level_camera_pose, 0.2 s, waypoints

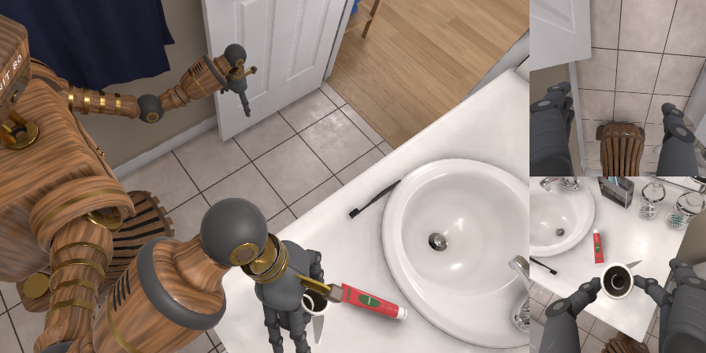R 102 553 51, 51 83 -23, -40 -1 -92, 41, tips 0 -31 145, 23 79 144, 0 28 146, -23 89 140. L -58 1046 841, 0 100 0, 59 0 -81, 126, tips 0 76 145, 23 -74 147, 0 -74 147, -23 -74 147. Camera 1654, 5 90 43, 100 -5 0
R525638263551583477460499408041t500500500i500500500m500500500r500500500 L485761460500600500559500419126t500500500i500500500m500500500r500500500

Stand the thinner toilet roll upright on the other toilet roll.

R526643263551583478460500408027t500506499i500499500m500491498 L486761460
